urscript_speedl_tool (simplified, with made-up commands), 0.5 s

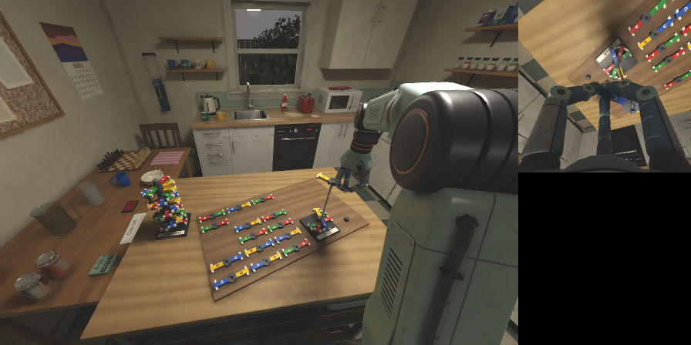R 313 394 479, 1 100 0, -68 1 73, 13, tips 0 -15 144, 13 7 144, -13 7 144. Base. Head -25 35. Camera 1573, 0 57 82, 100 0 0

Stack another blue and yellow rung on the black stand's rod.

speedl(in_tool([0.001, 0.002, 0.116, 0.00, 0.00, 0.00]), a=5)
rq_move(255)
set_thumb([0.000, 0.000, 0.000])
set_index([0.000, 0.000, 0.000])
set_middle([0.000, 0.000, 0.000])
set_base([0.000, 0.000, 0.000])
set_head([0.00, 0.00])
